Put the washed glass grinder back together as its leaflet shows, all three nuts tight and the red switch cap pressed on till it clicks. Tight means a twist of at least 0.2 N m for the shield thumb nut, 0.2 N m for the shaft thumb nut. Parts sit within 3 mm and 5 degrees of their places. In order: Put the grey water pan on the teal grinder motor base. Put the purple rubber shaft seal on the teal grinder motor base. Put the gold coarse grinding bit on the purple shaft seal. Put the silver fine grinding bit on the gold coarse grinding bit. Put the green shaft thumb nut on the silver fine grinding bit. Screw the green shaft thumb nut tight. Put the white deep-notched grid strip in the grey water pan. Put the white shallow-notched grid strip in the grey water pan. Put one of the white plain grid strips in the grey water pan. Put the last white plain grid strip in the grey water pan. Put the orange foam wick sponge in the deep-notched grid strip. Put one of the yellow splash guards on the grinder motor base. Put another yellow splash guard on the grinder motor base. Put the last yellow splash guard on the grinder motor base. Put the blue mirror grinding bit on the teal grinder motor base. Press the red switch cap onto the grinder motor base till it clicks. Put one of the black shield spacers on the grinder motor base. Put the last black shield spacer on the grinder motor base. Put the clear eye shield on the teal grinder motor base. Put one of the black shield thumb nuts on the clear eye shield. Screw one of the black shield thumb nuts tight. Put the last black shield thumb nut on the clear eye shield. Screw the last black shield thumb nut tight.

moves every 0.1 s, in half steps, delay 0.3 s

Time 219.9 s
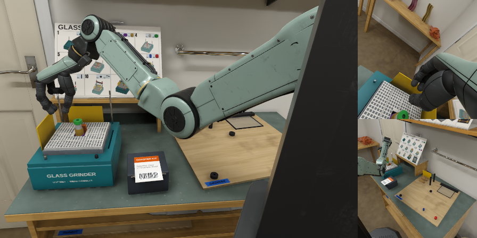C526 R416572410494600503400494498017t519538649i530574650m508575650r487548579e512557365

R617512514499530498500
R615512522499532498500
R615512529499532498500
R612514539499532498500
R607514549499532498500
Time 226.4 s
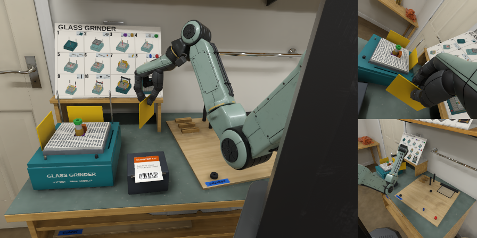C526 R473571429490599504403489522000t520547648i531565650m508564650r487552568e543572367

R426516468498472501500
R452526479499482503500
R475530488499490503500
R491520494
hold
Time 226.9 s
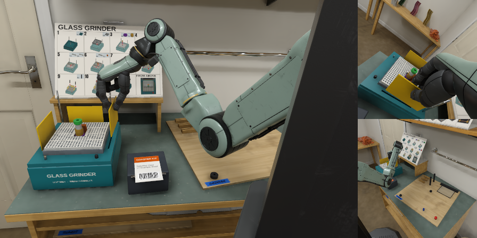C526 R448574417490599500401490488000t520547648i531565650m508564650r487552568e529566369

hold
hold
R500502500
R500506500
R500510500499500498500
R500512500
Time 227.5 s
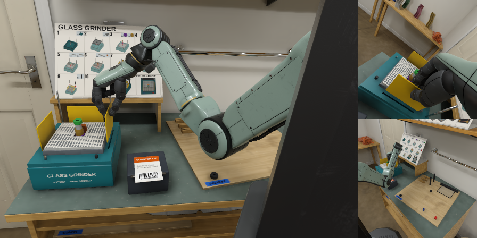C526 R447576416489599499402489486000t520547648i531565650m508564650r487552568e529566368

R500510500502498499500
R500510500502498499500
R499510498499498498500i498493497m500494497
R499510498
R500510500
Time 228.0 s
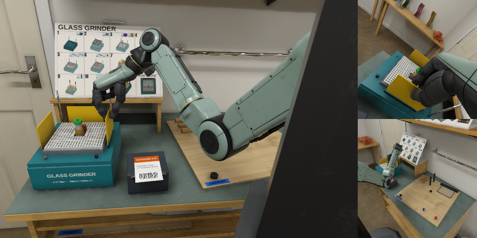C526 R447579416490600499402490485000t520547648i531565650m508564650r487552568e529567368

R500512500
R500510500
R500510500
R500512500
R501514497
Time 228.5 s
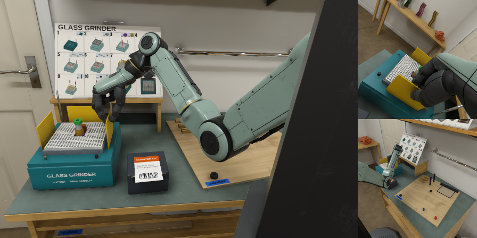C526 R447582416491600498402491485000t520547648i531565649m509564650r487552568e530567367

R501498497500500500500
hold
hold
hold
hold
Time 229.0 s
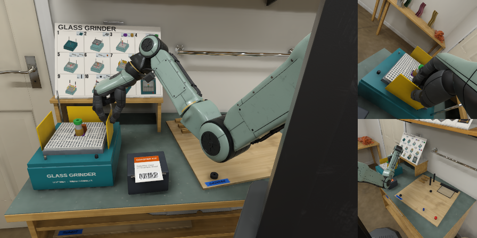C526 R447583417490600499402490485000t519548648i531565649m509564650r487552568e530567367

hold
R500500500
R500502500
R500506500
R502508499499500498500
R502506499499498498500
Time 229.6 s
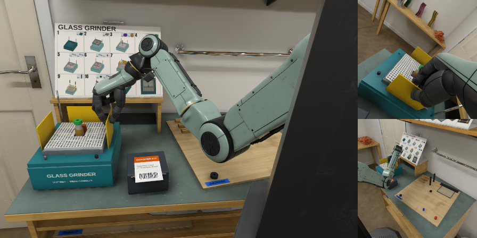C526 R447583416490600499402490485000t519548648i531565649m509564650r487552568e530567367

R502502499500494500500
R500500500500494500500
R500500500500496500500
hold
hold
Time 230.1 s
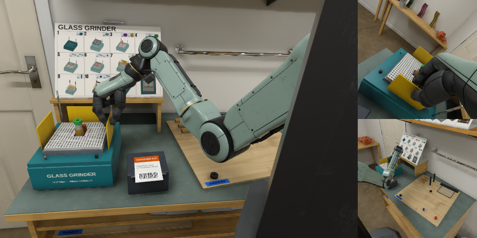C526 R447585416491600498402491482000t519548648i531565650m509564650r487552568e530567367

hold
Rt502511497i499494498m499495498
Rt500504499i500498499m500498499
Rt500499500i500501500m500501500
hold
Rt500499500i500501500m500501500
R500500500500502500500i500501500m500501500
R500500500500504500500t500499500i500502500m500502500
hold
Ri500501500
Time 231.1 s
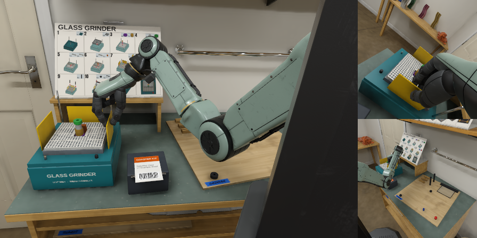C526 R447585416491600498402491482002t519545649i531567650m509566650r487552568e530567367

Rt500499500m500502500r500498505
Rr500497508
Rt500499500r500497508
Rr500499506
Rr500499504
Rr500500503
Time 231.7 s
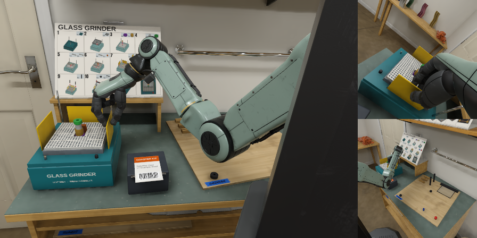C526 R447585416491600498402491483005t519544648i531569650m509569650r487549574e530567367

hold
hold
Rt500496500i500504500m500503500
Rt500494500i500506500m500505500
Ri500505500
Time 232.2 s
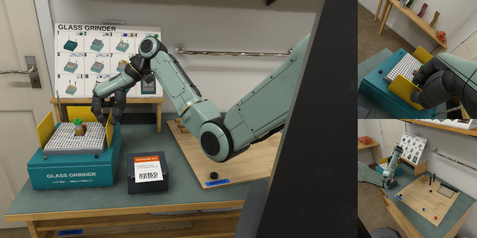C526 R447585416491600498402491483006t519544648i531569650m509569650r487549579e530567367

hold
hold
hold
hold
R502482499
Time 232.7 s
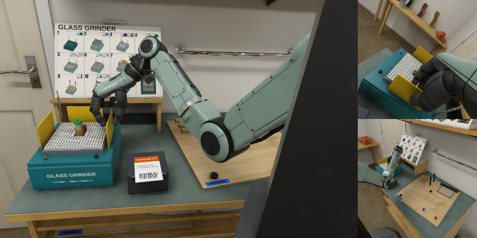C526 R447585416491600498402491483017t519538648i531574650m509574650r487549579e530567367

R504460499500502500500
R513442501502504499500
R529434500503508501500t500498500i500502500m500502500
R562442500506516501500
R594458498507522500500i500502500
R612484498510526501500
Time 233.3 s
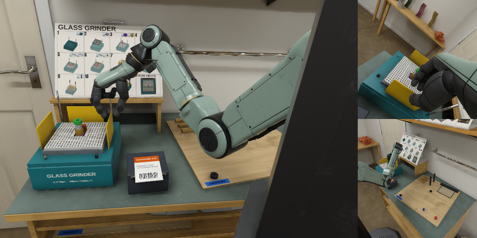C526 R450573416491600500401491486018t519538648i531575650m509575650r487549579e529566369

R617508499512530499500
R619520498511530498500
R617524499509530496500
R617526499509530496500
R617528499509530496500
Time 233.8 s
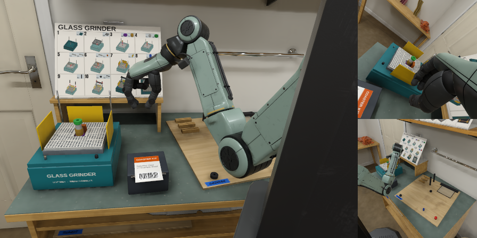C526 R480569417491599513401489511021t519536648i531576650m509576650r487549579e545577359

R617528499508530494500
R615526500507530493500
R614526501506530491500
R616526502508530490500
R616526502508530490500
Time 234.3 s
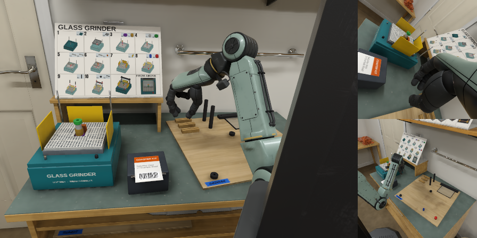C526 R512576417498597523408489538021t519536648i531576650m509576650r487549579e561585341

R615526500505530489500
R616526502502530489500
R616526502501530490500
R615526503501530490500
R615526503501530490500
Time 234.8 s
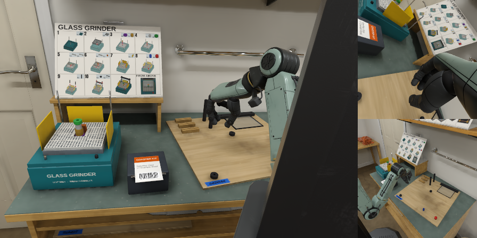C526 R545583418512596526422493562021t519536648i531576650m509576650r487549579e568587325

R616528502501530490500
R615532503501530490500
R608546503499528491500
R598558503497524492500
R573566502498518494500
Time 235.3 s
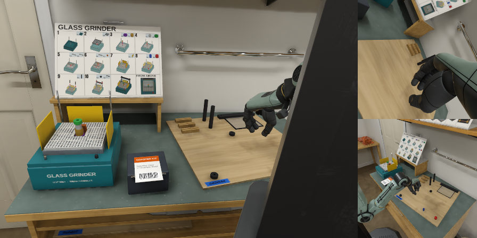C526 R577590419525594521442497581021t519536648i531576650m509576650r487549579e568587319

R546570501501512494500
R522562500
R507546500501502497500
R502526499
hold
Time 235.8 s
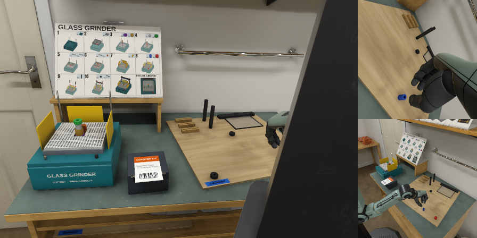C526 R595607419531594517454499589021t519536648i531576650m509576650r487549579e565587313

R500502500
hold
R501502502
R508508504
R514518507499500498500
R514526507
R508530504
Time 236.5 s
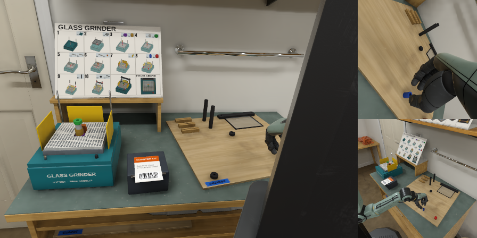C526 R595610419532593517454500589021t519536648i531576650m509576650r487549579e564587312

R503528501
R500522500t500501500i500499500m499498500
R500512500t500504500i500495500m499494500
Rm500494500
Rt500504500i500495500m500494499
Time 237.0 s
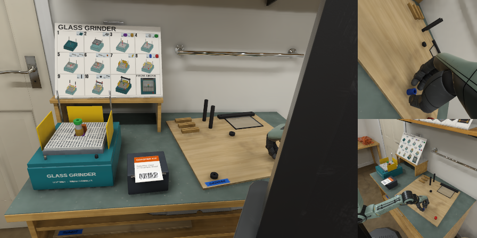C526 R597617421532593516454501589021t519536648i531576650m509576650r487549579e564587312

Rt500504500i500495500m500494500
Ri500495500m500495500
Rt500501500i500494500m500498500
Ri500498500
Rt501505499i499498499m500497499
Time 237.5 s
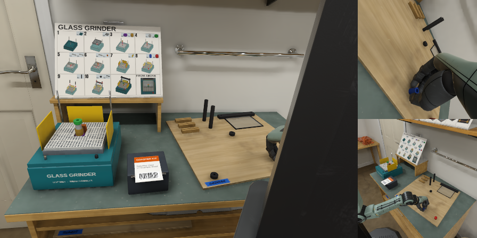C526 R597618421532593517454500589009t519541649i531571650m508568650r487549579e564587311

Rt501509497i499497498m500495498r500500497
Rt501511497i499496498m500494498
Rr500500496
Ri499495498m499494497r500500497
R500500500r500500497
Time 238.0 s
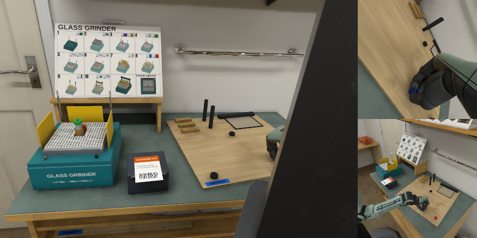C526 R597618421532593517454500589006t520542648i531569650m508566650r487549578e564587311

R500484500r500500497
R499462498500496500500t500508498i499496499m500496498r500500497
R492436498500492500500t500507498i500497499r500501497
R481420496500490500500r500501497
R456414491498484501500t500509497r500501497
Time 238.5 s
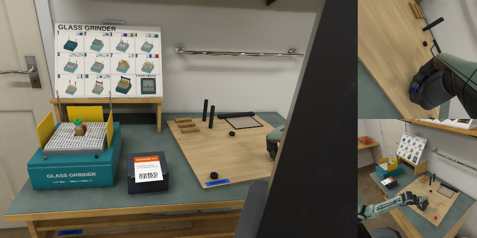C526 R597616421532593516454500589005t520542648i531568649m508565650r487549573e565587312

R429414487498478501500t500510497i499496499
R406430481500474500500m500495498r500501498
R392448478498472501500r500502499
R384466476498470501500
R380478479499470503500
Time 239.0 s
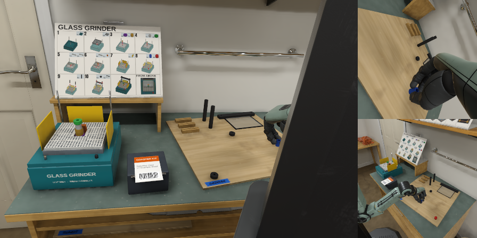C526 R585594418530593522441500580005t520543648i531568650m508566650r487550569e567587317

R381484476499470503500
R382486475499470503500
R381486476499470503500
R379486477499470503500
R379486477499470503500
